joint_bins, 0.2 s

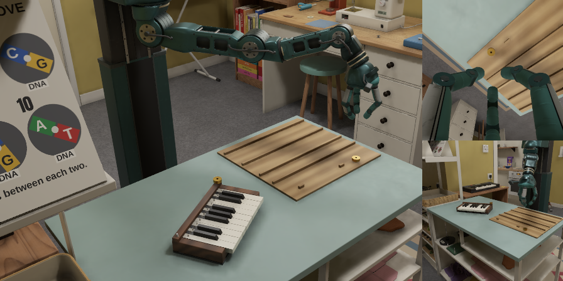R joints -33 78 29 -9 -68 -166, 650 354 183, 0 1 -100, -94 -33 0, 31, tips 0 -24 152, 21 12 153, -21 12 153. Torso joints 553. Base. Camera 1498 -778 836, -73 50 -47, 59 80 -6

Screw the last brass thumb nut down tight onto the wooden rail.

128 129 127 128 128 128 53 128 128 128 128 128 128 128 128 128 116 128 128 128
